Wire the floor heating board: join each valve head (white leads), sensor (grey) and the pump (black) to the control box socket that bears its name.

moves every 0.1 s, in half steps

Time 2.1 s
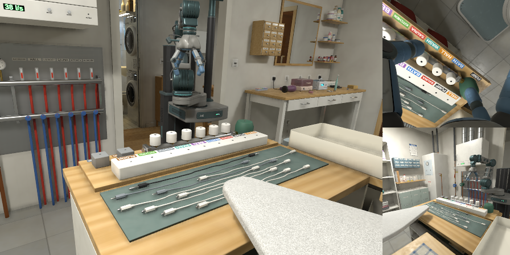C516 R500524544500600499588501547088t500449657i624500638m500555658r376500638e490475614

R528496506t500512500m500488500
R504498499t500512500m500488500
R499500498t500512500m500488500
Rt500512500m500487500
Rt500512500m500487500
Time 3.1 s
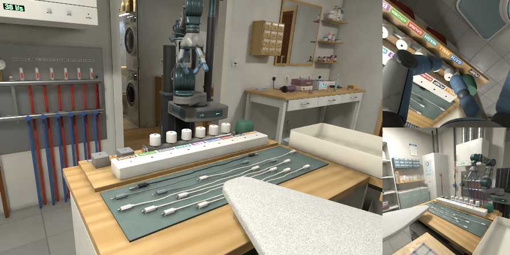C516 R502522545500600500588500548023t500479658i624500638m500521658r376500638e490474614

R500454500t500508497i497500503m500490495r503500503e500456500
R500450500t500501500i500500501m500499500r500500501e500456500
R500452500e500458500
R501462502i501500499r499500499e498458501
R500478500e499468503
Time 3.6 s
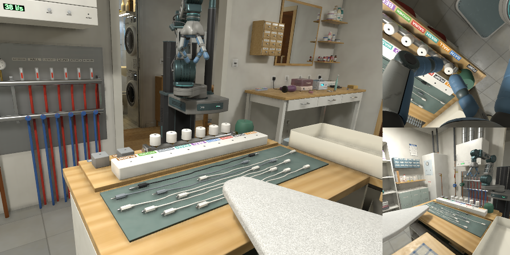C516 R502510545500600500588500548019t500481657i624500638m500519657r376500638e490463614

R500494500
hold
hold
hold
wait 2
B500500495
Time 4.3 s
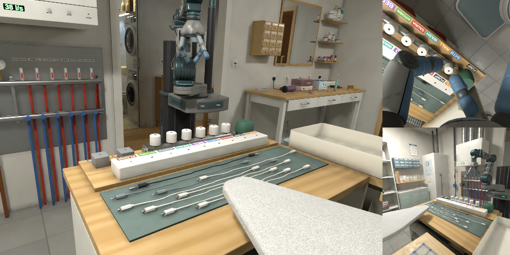C516 R502510545500600500588500548020t500481657i624500638m500519657r376500638e490461614

B500500488
B500500479
B500500472
R498500501 B500500465
B500500458
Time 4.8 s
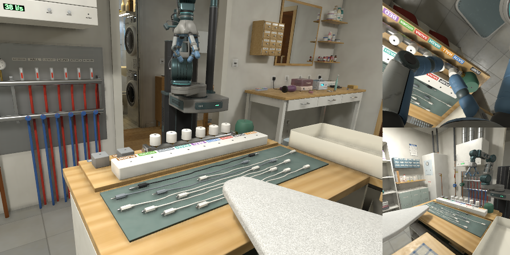C516 R493510545500600500592500540020t500481657i624500638m500519657r376500638e487461615

B500500451
B500500445
B500500440
B500500435
R497498499 B500500431
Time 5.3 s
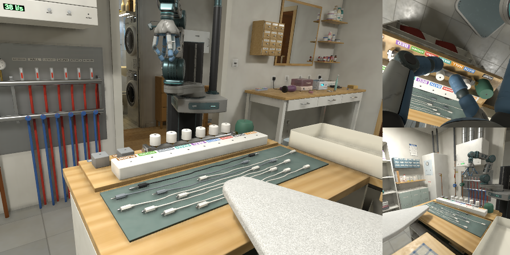C516 R471510550500600500598500519020t500481657i624500638m500519657r376500638e481461620

B500500427
B500500424
B500500421
B500500419
B500500418
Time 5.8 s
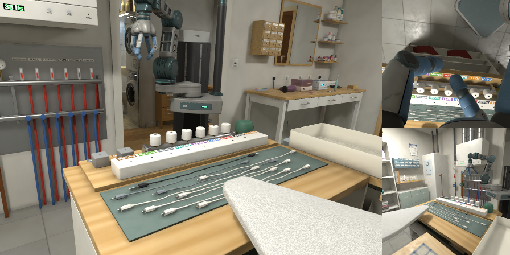C516 R444510564500600500599500489020t500481657i624500638m500519657r376500638e473461627

B500500419
B500500419
B500500420
B500500423
B500500426
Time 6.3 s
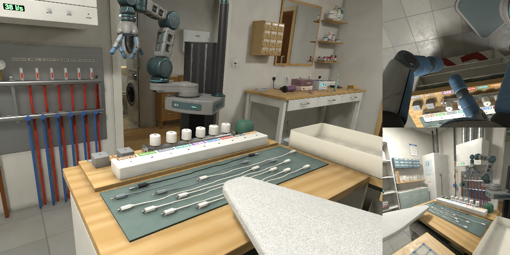C516 R421510586500600500591500459020t500481657i624500638m500519657r376500638e469461638

B500500429
B500500433
B500500439
R502500499 B500500445
B500500451
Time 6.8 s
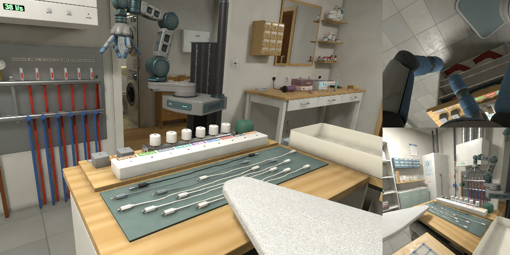C516 R408510608500600500579500438020t500481657i624500638m500519657r376500638e467461647

B500500457
B500500464
B500500471
B500500478
B500500486
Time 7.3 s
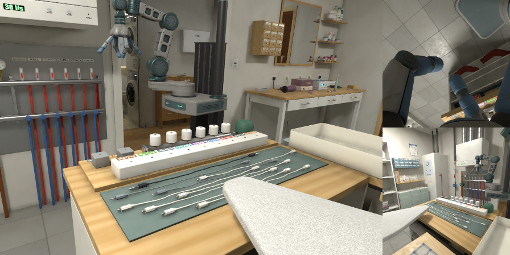C516 R404510621500600500570500428020t500481657i624500638m500519657r376500638e467461651

R501500497 B500500494
B505500499
B516500501
B529500501
B540500501
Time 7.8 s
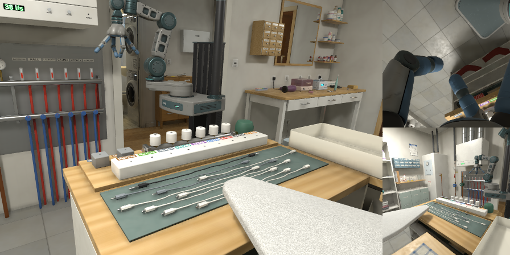C516 R399510617500600500569500428020t500481657i624500638m500519657r376500638e463461647

B549500500
B556500500
B560500500
B561500500
B559500500
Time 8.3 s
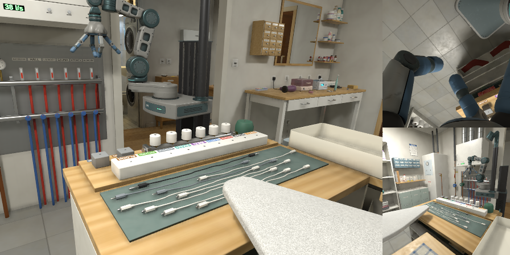C516 R376510596500600500569500428020t500481657i624500638m500519657r376500638e440461626

B554500500
B547500500
B537500500
B525500500
B512500500
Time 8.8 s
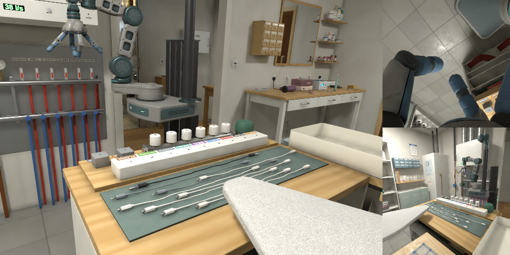C516 R359510579500600500569500428020t500481657i624500638m500519657r376500638e423461609

B503500503
B501500509
B502500516
B504500524
B506500531
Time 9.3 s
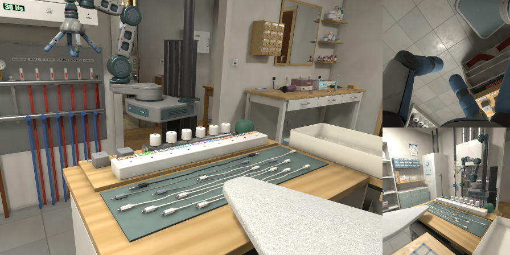C516 R359510574500600500572500431020t500481657i624500638m500519657r376500638e422461607

B507500538
B508501545
R502500499 B509501551
B510501556
B511501560
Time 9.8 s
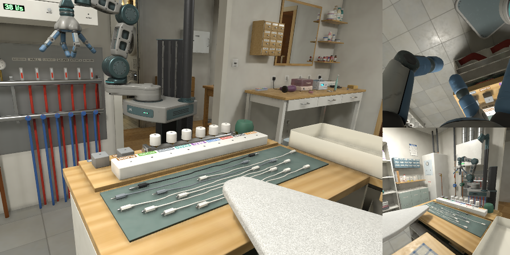C516 R364510553500600500583500445020t500481657i624500638m500519657r376500638e419461596

B512501565
R499500498 B513501569
B514501573
B514501576
R502500499 B515501579
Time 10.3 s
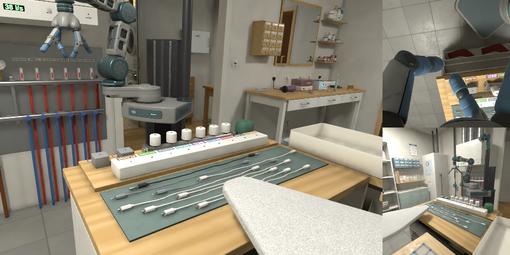C516 R377510523500600500595500470020t500481657i624500638m500519657r376500638e418461580

B515501581
B515501581
B515502581
B515502581
B515502579
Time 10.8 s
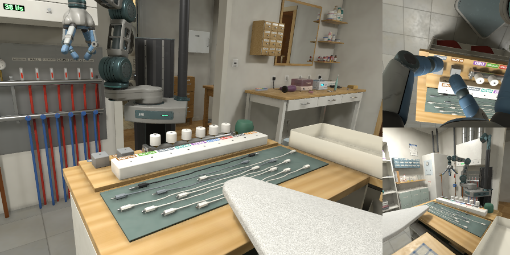C516 R402510495500600500600500501020t500481657i624500638m500519657r376500638e423461562

B514501576
B514501574
B514501572
B513501569
B511501564
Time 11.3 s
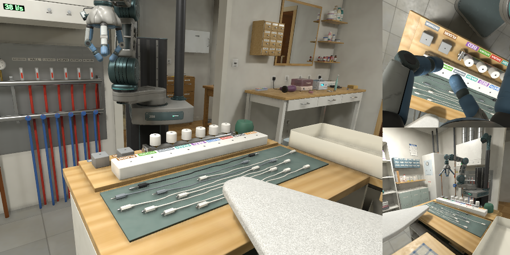C516 R430510477500600500596500529020t500481657i624500638m500519657r376500638e432461547

B511501559
R498500501 B510501553
B509501547
B507501541
B506501535
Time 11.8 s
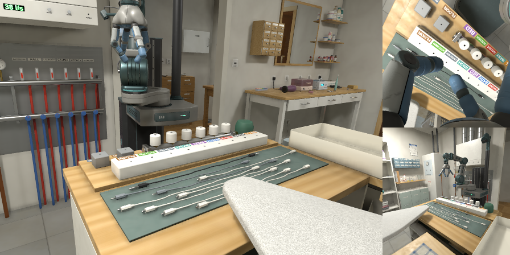C516 R453510470500600500588500548020t500481657i624500638m500519657r376500638e440461539

B505501528
B504501521
R498500501 B502501513
B501501506
B506501502
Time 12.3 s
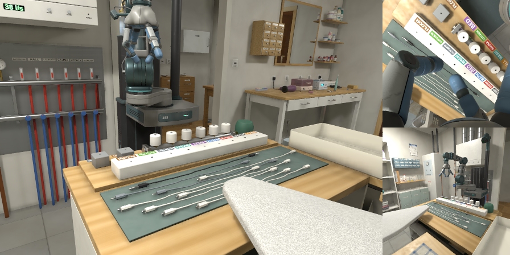C516 R461510469500600500584500554020t500481657i624500638m500519657r376500638e444461537

B515501501
R502500496 B519501498
B513501494
R497498502
hold
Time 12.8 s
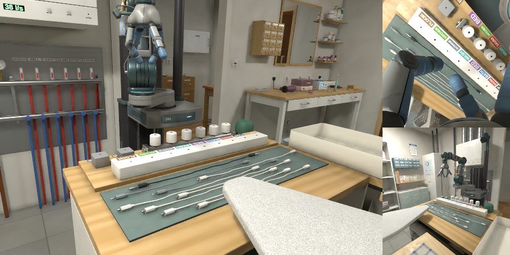C516 R464510463500600500584500554020t500481657i624500638m500519657r376500638e447461531

hold
hold
hold
hold
hold
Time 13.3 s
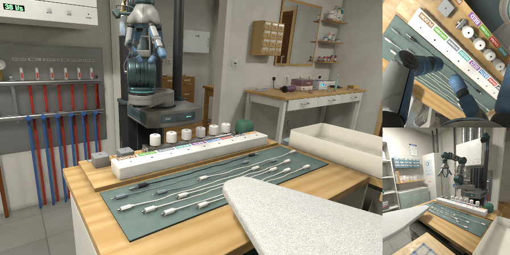C516 R464510463500600500584500554020t500481657i624500638m500519657r376500638e447461531

hold
hold
R498524482500484500500 B500500500
R496550462500476500500
R492570445500500500500
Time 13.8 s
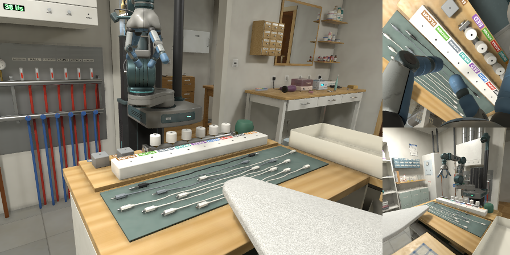C516 R464515459500600500579500561020t500481657i624500638m500519657r376500638e447460529

R494578440500534500500
R495576441498558501500
R495570446498570501500
R494564451497576499500
R495560456497578499500
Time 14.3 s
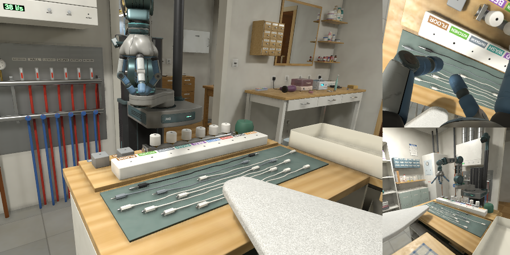C516 R462534445500600501599500517020t500481657i624500638m500520657r376500638e452459515

R496556457498580501500
R497552459498580501500
R496548462498582501500
R496546464498582501500
R497544466497580499500
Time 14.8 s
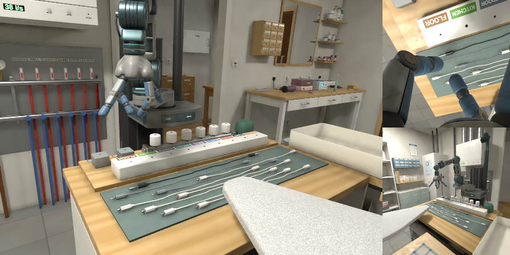C516 R461548434500600501584501445020t500481657i624500638m500520657r376500638e457460502

R498544468497580499500
R496542469498580501500
R496540469500580500500
R497538471500580500500
R496536472498582501500
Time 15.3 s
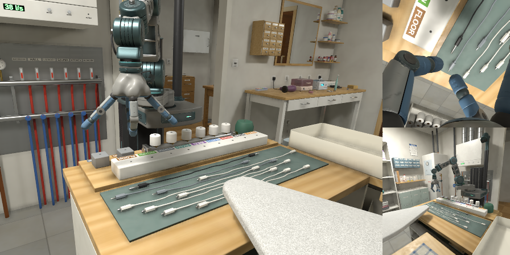C516 R460559426500600501525501403020t500481657i624500638m500520657r376500638e461462490

R497536473498582501500
R497536473497582499500
R498536475497580499500
R498534475498580501500
R498532475500582500500
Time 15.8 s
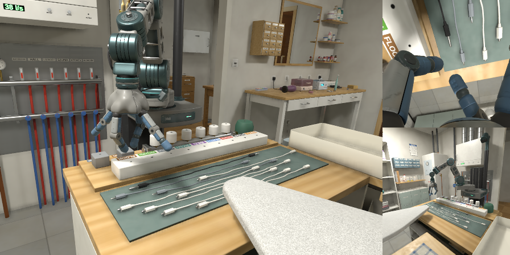C516 R459569419500600500452500412020t500481657i624500638m500520657r376500638e464467481

R496532476500582500500
R497530478500580500500
R500530478498580501500
R497530478498582501500
R497530481498582501500
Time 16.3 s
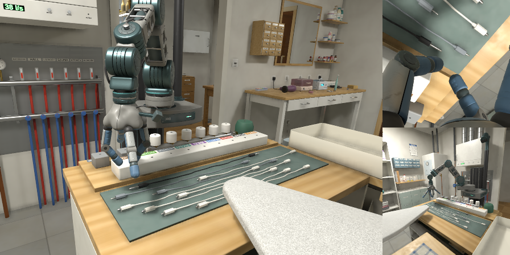C516 R458577413500600501405500469020t500481657i624500638m500520657r376500638e465472472

R497530481498582501500
R498528479497582499500
R499528481497580499500
R499528484500580500500
R499528484500582500500
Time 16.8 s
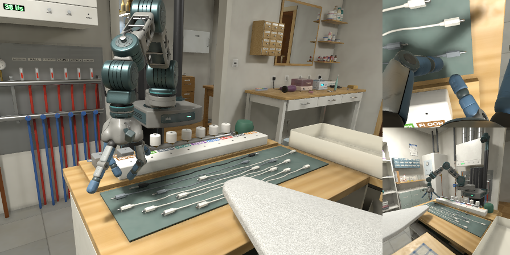C516 R458585408500600500410500543020t500481657i624500638m500520657r376500638e467478466

R497530485500580500500
R498534489498572501500
R500536493498562501500
R499524496498536501500
R499510498500512500500
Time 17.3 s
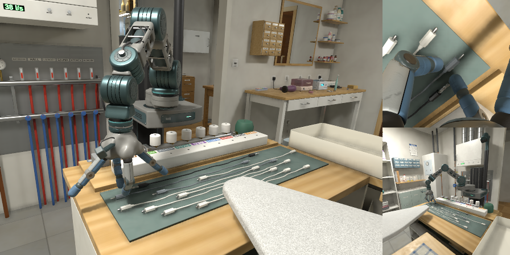C516 R457593405500600500449500586020t500481657i624500638m500520657r376500638e467484462

hold
hold
hold
R495512511500494500500
R491524516500490500500
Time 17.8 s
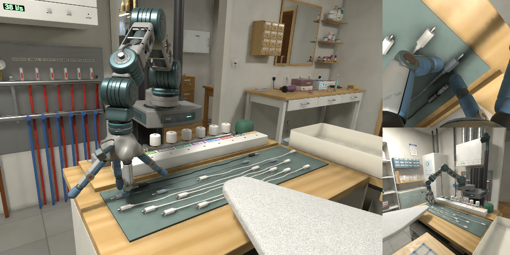C516 R457595406500600500447500585020t500481657i624500638m500520657r376500638e467484462

R492528513500492500500
R496524505
R499514503
R500506500
Rt500499500
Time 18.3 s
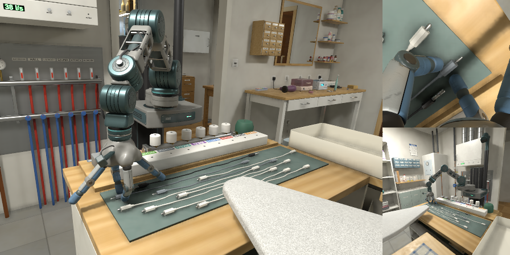C516 R456599407500600500445500583020t500481657i624500638m500520657r376500638e466486461

hold
hold
Rt500499501
Rt500504500m500496500
hold
Rt500505500m500495500
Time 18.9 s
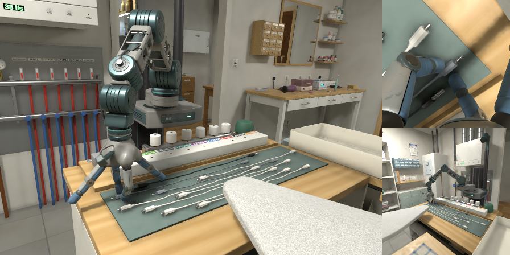C516 R456598408500600500445500583015t500484657i624500638m500518658r376500638e466486461

Rt500501500m500497499
Rt500502499i498500502m500495498r502500502
Ri496500504r504500504
Rt500502499i495500504m500494498r505500504
Ri496500504r504500504
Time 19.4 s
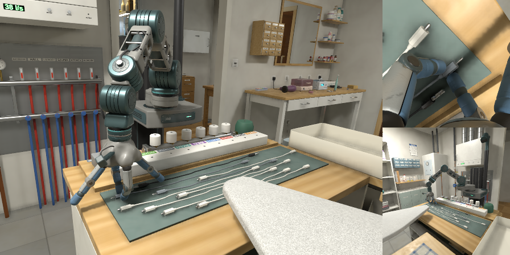C516 R456599407500600500445500583009t500486656i620500642m500514656r380500642e466486460

Ri496500503m500497499r504500503
Ri495500504r505500504
Ri497500502r503500502
R502500499i496500503r504500503
R502496499
